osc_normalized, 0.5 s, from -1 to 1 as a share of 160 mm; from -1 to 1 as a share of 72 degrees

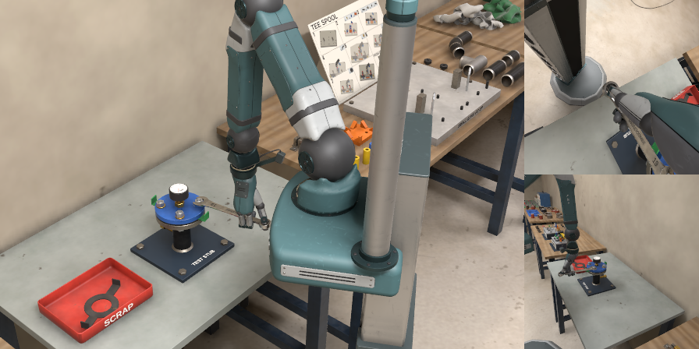R 261 -235 160, -10 -59 -80, 12 79 -60, 0, tips 67 94 80, 23 62 92, 5 57 93. Base. Camera -81 1335 1333, 17 -82 -55, -98 -20 0

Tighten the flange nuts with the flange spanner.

[0.004, 0.029, -0.001, -0.003, 0.003, -0.027, 1.00, 0.000, 0.000, 0.000, 0.000, 0.000, 0.000, 0.000, 0.000, 0.000, 0.000, 0.000, 0.000]
